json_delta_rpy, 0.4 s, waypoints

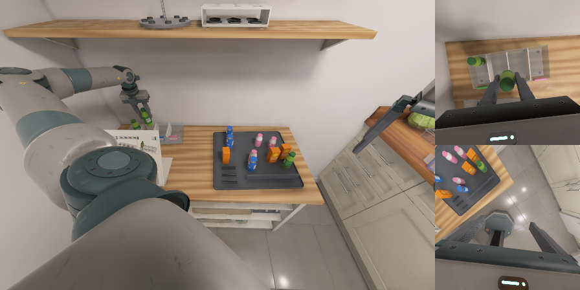R 515 -86 456, 0 0 -100, 0 -100 0, 128. L 315 871 198, 11 12 -99, 76 -65 1, 42. Base. Head 45 47. Camera 110 60 717, 48 48 -73, 71 -71 0

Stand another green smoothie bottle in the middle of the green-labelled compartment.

{"right": {"position": {"x": -0.1, "y": 0.0, "z": 0.0}}, "left": {"position": {"x": -81.7, "y": 98.3, "z": 0.8}, "rotation": {"roll": 0.5, "pitch": 0.0, "yaw": 0.1}, "grip": 0.25}, "head": {"pan": -0.2, "tilt": 0.0}}
